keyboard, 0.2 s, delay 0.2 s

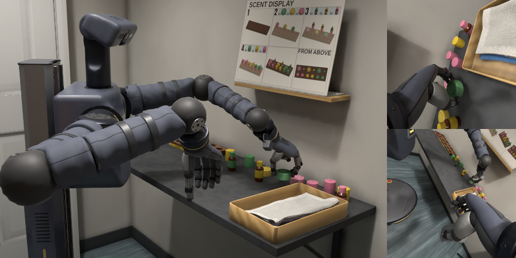R 10 370 929, 0 100 0, 32 0 95, 62, tips 15 9 125, 21 85 125, 4 85 126, -13 86 122, -27 88 109. L 306 475 1354, -1 94 33, -100 0 -2, 42, tips 15 -20 124, 24 -77 125, 6 -77 125, -10 -43 56, -22 -42 51. Base. Camera 1342, 0 24 97, 100 -1 0

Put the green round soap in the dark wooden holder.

L> a20 r13 w8 e1 x15
